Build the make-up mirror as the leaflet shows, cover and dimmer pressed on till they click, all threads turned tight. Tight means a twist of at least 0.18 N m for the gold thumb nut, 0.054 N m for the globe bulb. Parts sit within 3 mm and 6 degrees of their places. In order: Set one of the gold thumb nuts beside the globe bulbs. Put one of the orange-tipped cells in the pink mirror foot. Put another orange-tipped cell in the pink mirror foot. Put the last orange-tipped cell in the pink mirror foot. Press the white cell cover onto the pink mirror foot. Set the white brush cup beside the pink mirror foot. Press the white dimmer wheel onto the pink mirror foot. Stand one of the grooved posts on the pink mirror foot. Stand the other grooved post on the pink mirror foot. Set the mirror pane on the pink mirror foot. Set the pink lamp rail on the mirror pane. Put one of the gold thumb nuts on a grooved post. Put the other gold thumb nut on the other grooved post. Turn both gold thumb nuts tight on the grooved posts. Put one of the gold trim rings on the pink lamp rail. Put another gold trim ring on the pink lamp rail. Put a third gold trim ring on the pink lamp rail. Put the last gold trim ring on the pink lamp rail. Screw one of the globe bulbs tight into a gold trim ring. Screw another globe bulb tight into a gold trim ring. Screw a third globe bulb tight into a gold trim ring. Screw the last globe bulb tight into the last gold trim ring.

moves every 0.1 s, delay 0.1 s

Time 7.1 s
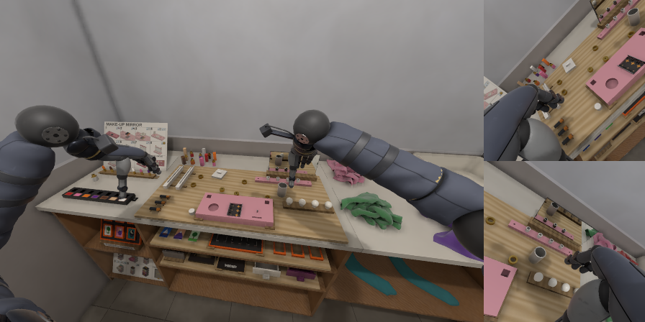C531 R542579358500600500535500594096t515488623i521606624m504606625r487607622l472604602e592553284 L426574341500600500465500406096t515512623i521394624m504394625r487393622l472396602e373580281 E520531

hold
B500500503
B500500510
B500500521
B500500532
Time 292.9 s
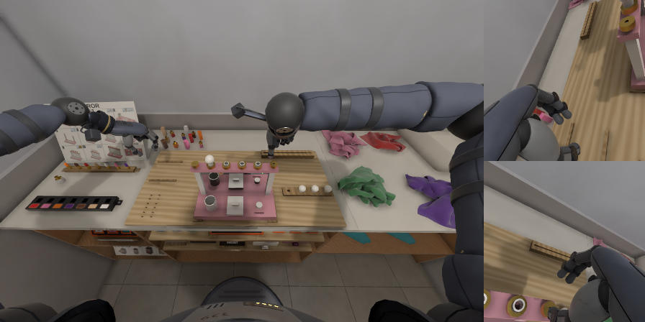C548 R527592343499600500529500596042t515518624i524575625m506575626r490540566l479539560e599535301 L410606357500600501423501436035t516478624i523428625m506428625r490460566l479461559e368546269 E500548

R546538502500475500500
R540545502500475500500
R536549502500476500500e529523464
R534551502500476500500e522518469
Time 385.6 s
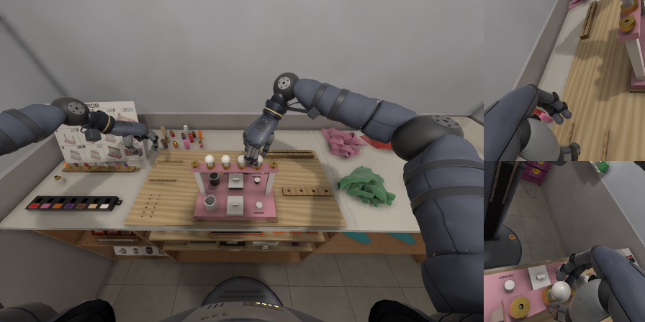C548 R513597339499600500436499423030t515524624i524569625m506569626r490540566l479539560e586552310 L410606357500600501423500436035t516478624i523428625m506428625r490460566l479461559e368545269 E500548

R500499500501449499500e457485510
R500500501501458499500e465479506
R501499501501470499500e475479503
R501500500501484499500
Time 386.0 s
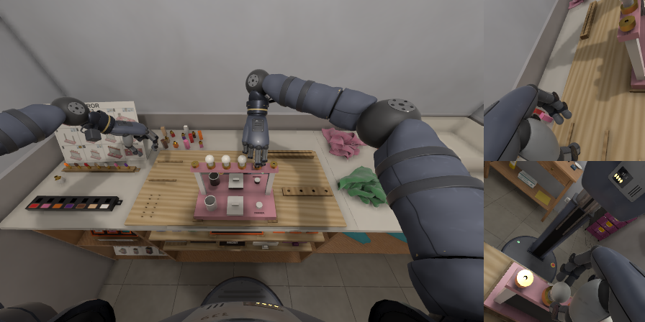C548 R513598339499600500503500400030t515524624i524569625m506569626r490540566l479539560e568547314 L410606357500600501423500436035t516478624i523428625m506428625r490460566l479461559e368545269 E500548

hold
hold
hold
Rt500505500i499496500m500495500
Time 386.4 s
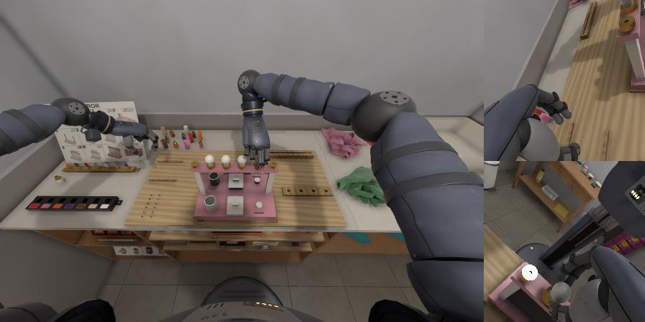C548 R513598339499600500517500402030t515524624i524569625m506569626r490540566l479539560e565544315 L410606357500600501423500436035t516478624i523428625m506428625r490460566l479461559e368545269 E500548

hold
R500500500500501500500i500496500m500497499
R500500500t499500500i500501500m500498499
R500500500500501500500t500506498i500499499m500496498r500500499l500500499
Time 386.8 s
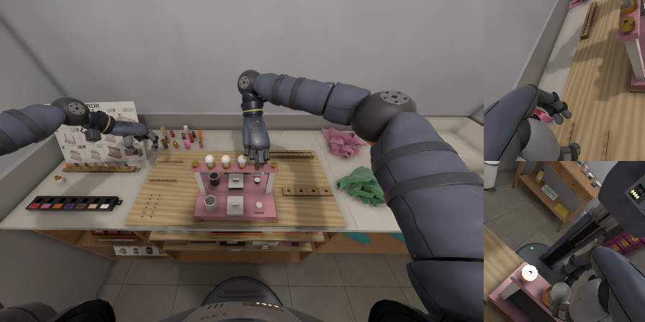C548 R513598339500600500517501401025t515527625i524566625m506567626r490540566l479539560e565544315 L410606357500600501423500436035t516478624i523428625m506428625r490460566l479461559e368545269 E500548

R500500500500504500500t501513497i499496499m500493498r500500497l500500498
R500500500500516500500t501516496i499493499m499491497l501500497
R500500500500529500500t501515496r500500497e519499497
R500500499500540500500i499493498m499490497r500500497l501501497
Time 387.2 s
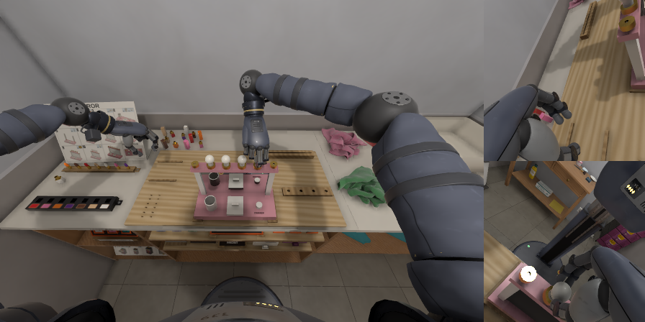C548 R513598339500600501506501400022t516529624i524566625m506567626r490540564l479539558e567545314 L410606357500600501423500436035t516478624i523428625m506428625r490460566l479461559e368545269 E500548

R500500499500546500500r500500497
R500500500500549501500m500491497r500500497l500500498e544500487
R500500500500550501500r500501497l500500498
R500500500500550501500e544492480
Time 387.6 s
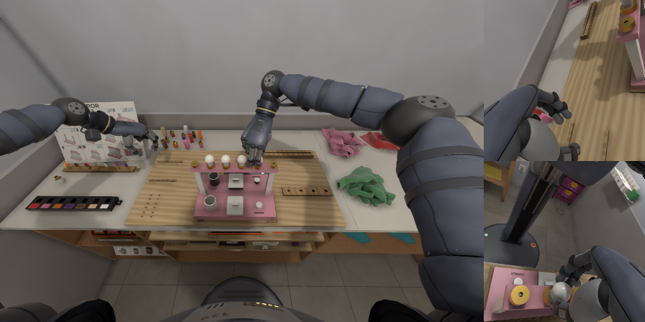C548 R513598339500600501445501416022t516529624i524565625m506566626r490540560l479540555e582544311 L410606357500600501423500436035t516478624i523428625m506428625r490460566l479461559e368545269 E500548

R499500500500550501500t500515496r500501497l500501498
R499500500500550500500e535483477
R499500500500549501500
R499500500500545501500t499515496r500501499l500501499e517472481
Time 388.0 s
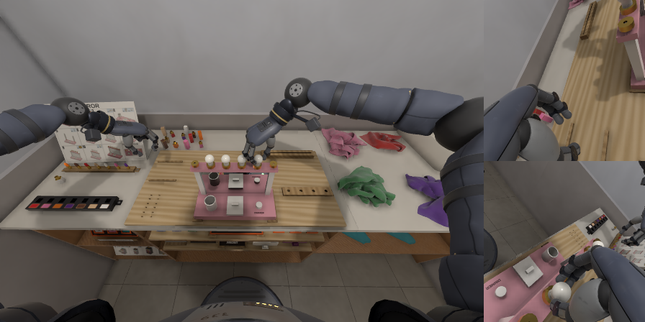C548 R513598339501600500403501475022t516529624i524565625m506566626r490541557l478540552e598540302 L410606357500600501423500436035t516478624i523428625m506428625r490460566l479461559e368545269 E500548

R499500501500541501500
R499500501500536501500
R499499501500530501500e487455489
R499500501500526500500
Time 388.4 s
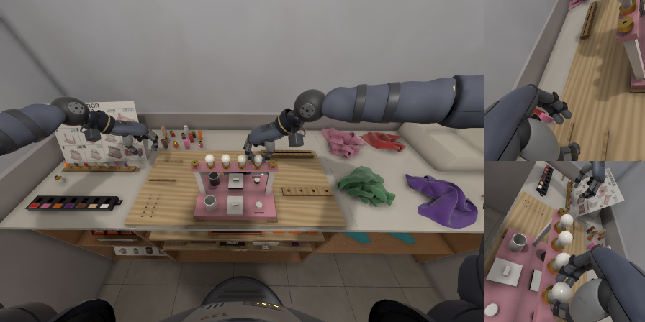C548 R513598339500600501406500535022t516529624i524565625m506566626r490542556l478541551e602526295 L410606357500600501423500436035t516478624i523428625m506428625r490460566l479461559e368545269 E500548

R500500501500525500500
R500500500499525500500e479471494
R500500500499526500500e492493501
R500500501500528500500e502511507
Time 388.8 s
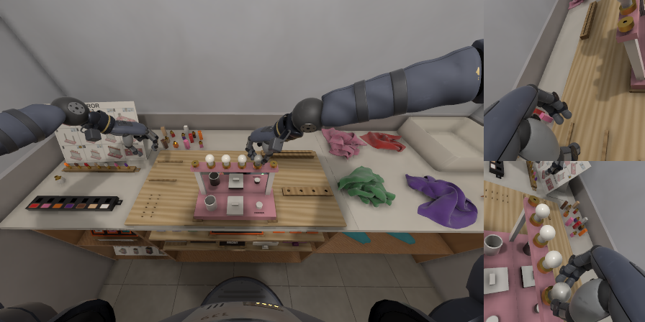C548 R513598339500600500425500567022t515529624i524565625m506566626r490542556l478541551e593509292 L410606357500600501423500436035t516478624i523428625m506428625r490460566l479461559e368545269 E500548

R500500502501529501500e505520511
R501500502500535501500
R500500502500543500500
R500500501500548499500
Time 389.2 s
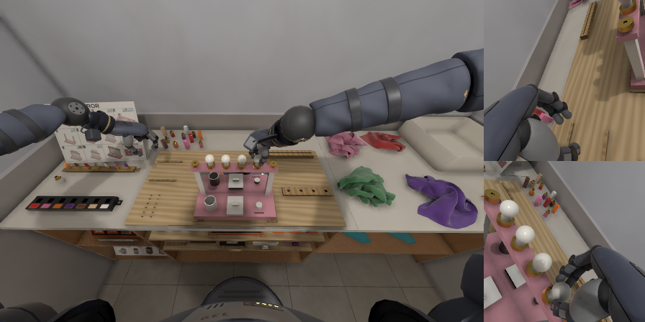C548 R512598339499600500469500595022t516529624i524565625m506566626r490542556l478541551e589514297 L410606357500600501423500436035t516478624i523428625m506428625r490460566l479461559e368545269 E500548

R501500501500550500500e456493514
R501500501500546500500
R502500501500540500500
R502500501500537500500e473508512
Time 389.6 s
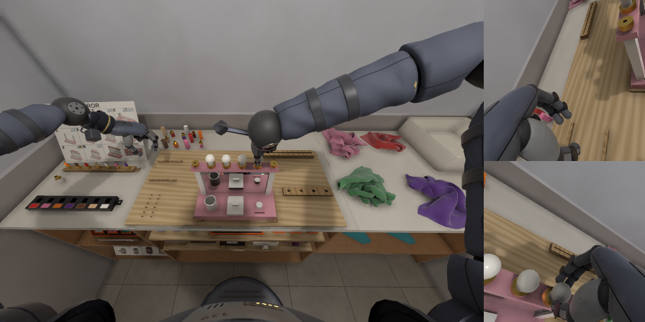C548 R512598339499600500529500596022t513528624i524564625m506566626r490542556l478541551e576512302 L410606357500600501423500436035t516478624i523428625m506428625r490460566l479461559e368545269 E500548

R503500500500536500500t505516495i499496499r500501499l500501500e477513512
R502500500500525499500
R500500500500511499500
Rt508516496i499494499m500493498
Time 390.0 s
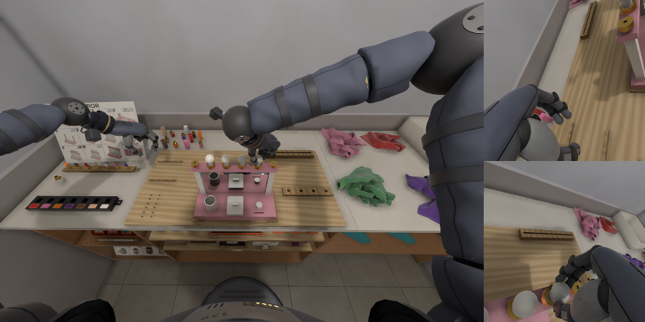C548 R512598339500600501570500571021t511528624i524564625m506565625r490543556l478542551e566516306 L410606357500600501423500436035t516478624i523428625m506428625r490460566l479461559e368545269 E500548

hold
Rt508514496m500493497
Rt503506499i499497499m500497499
Rt499500500i500501500m499500500
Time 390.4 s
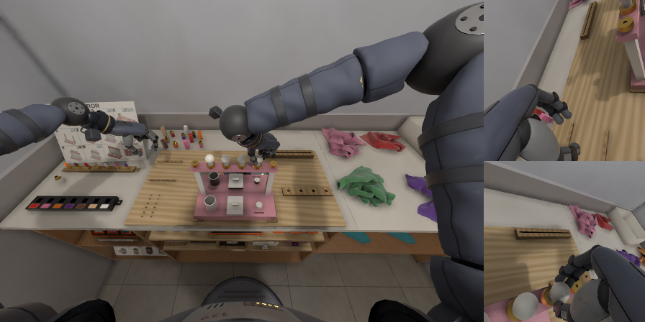C548 R512598339500600501571499570024t510527624i524565625m506566626r490543556l478542551e565516306 L410606357500600501423500436035t516478624i523428625m506428625r490460566l479461559e368545269 E500548

Rt499499500i500502500m500502500
R501499500t500498500i500503500m500503500
R501494500t501497500i500504500m500504500
R501486501500499500500t502491500i500510500m500509500r500499502l500499501
R513483504500491500500t504482500i500517500m500516500r500498506l501498505
R529483507500480500500t503481500i499519500m500519500r500499505l500499503
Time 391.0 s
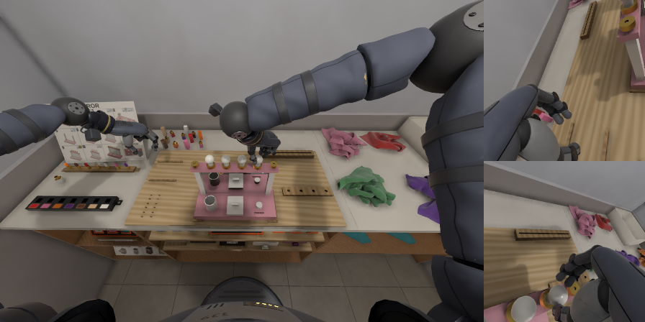C548 R513595339500600501571500570033t511523624i524571625m506571626r490542556l478542551e566514305 L410606357500600501423500436035t516478624i523428625m506428625r490460566l479461559e368545269 E500548

R543489510500470501500t503487500i499512500r500499503l501499505
R551496512500465501500m500506499r500500502l500500503e575507470
R553502513500463500500r500500502l500500502e575515464
R551504513500463499500r500500502l500500502e570523460
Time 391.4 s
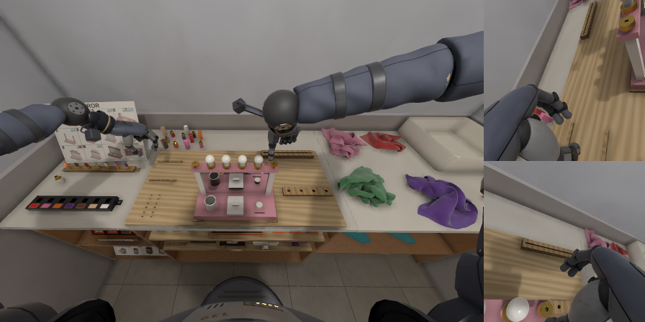C548 R529590344499600500539500592070t515504624i523589625m506589626r490541562l478540557e592514296 L410606357500600501423501436035t516478624i523428625m506428625r490460566l479461559e368545269 E500548

R547508512500464499500r500500502e561528459
R545511512500465500500r500500502e549529461
R542513511500467500500r500500502l501499501e537527467
R537514510501470500500e526524475
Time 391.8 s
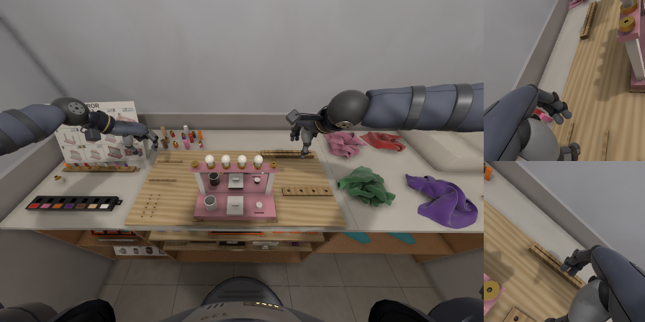C548 R549593349500600500487500599071t515504624i523589625m506589625r490541564l478540559e617525279 L410606357500600501423500436035t516478624i523428625m506428625r490460566l479461559e368545269 E500548

R534515509501472500500r500499501e518523483
R532515509501473499500e515527487
R532517509500473499500e512533492
R530518509500474500500e507533498
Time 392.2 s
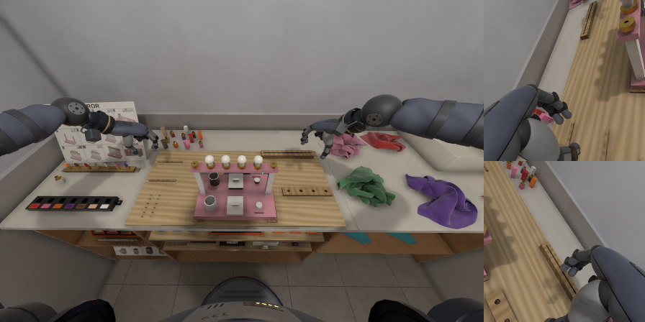C548 R564600353500600500447500585071t515504624i523589625m506589625r490540566l479539560e626536271 L410606357500600501423501436035t516478624i523428625m506428625r490460566l479461559e368545269 E500548

R524514507501480500500e503524501
R515509504501486500500
R507504501
hold
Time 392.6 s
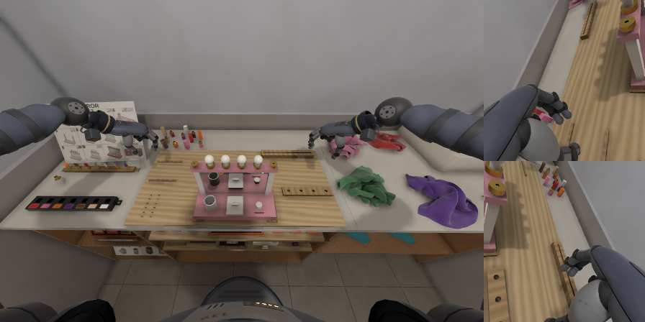C548 R574606356499600500425499566071t515504624i523589625m506589625r490540566l479539560e628546271 L410606357500600501423500436035t516478624i523428625m506428625r490460566l479461559e368545269 E500548

hold
hold
hold
hold
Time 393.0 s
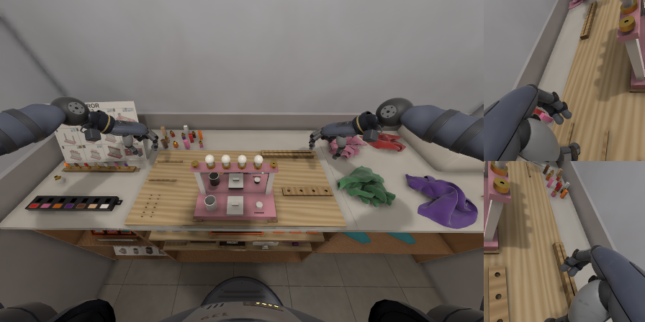C548 R575606356499600500424499565071t515504624i523589625m506589625r490540566l479539560e628546271 L410606357500600501423500436035t516478624i523428625m506428625r490460566l479461559e368545269 E500548

hold
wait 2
R500500500500499500500
hold
hold
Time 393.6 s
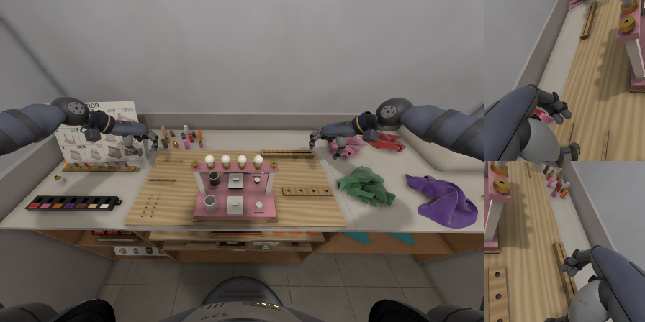C548 R575606356500600500424499564071t515504624i523589625m506589625r490540566l479539560e628546271 L410606357500600501423500436035t516478624i523428625m506428625r490460566l479461559e368545269 E500548

hold
hold
hold
hold
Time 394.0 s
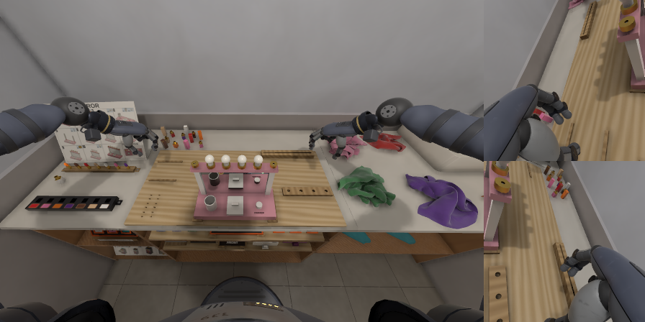C548 R575606356500600500423499564071t515504624i523589625m506589625r490540566l479539560e628546271 L410606357500600501423500436035t516478624i523428625m506428625r490460566l479461559e368545269 E500548

hold
hold
hold
hold
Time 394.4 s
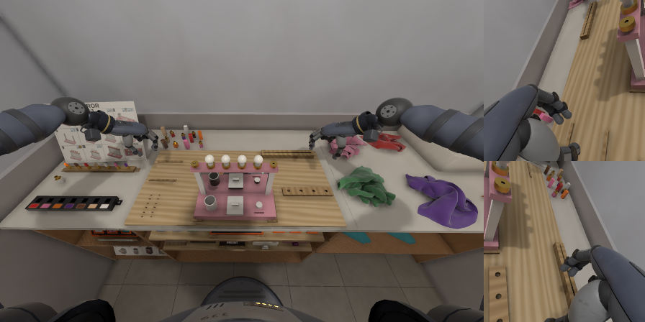C548 R575606356500600500423499564071t515504624i523589625m506589625r490540566l479539560e628546271 L410606357500600501423500436035t516478624i523428625m506428625r490460566l479461559e368545269 E500548

done
